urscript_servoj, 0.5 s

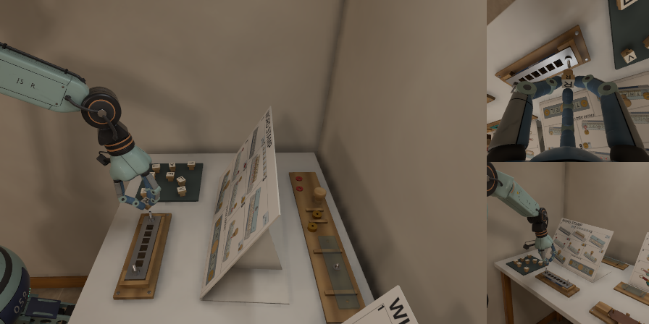R joints -9 -3 115 -12 46 -9, 414 31 108, 22 -9 -97, 89 43 16, 15, tips 0 -18 147, 16 9 147, -9 5 144. Torso joints 147. Base. Camera 547 -558 618, 14 81 -58, 99 -17 1
servoj([-0.1522, -0.0585, 2.0078, -0.2076, 0.8009, -0.1595])
rq_move(228)
set_thumb([0.000, -0.018, 0.147])
set_index([0.016, 0.009, 0.147])
set_middle([-0.009, 0.005, 0.144])
set_torso([0.147])
set_base([0.000, 0.000, 0.0000])

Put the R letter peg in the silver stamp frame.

servoj([-0.0074, -0.1057, 2.1807, -0.0894, 0.5281, -0.8297])
rq_move(255)
set_thumb([0.000, -0.013, 0.145])
set_index([0.010, 0.002, 0.144])
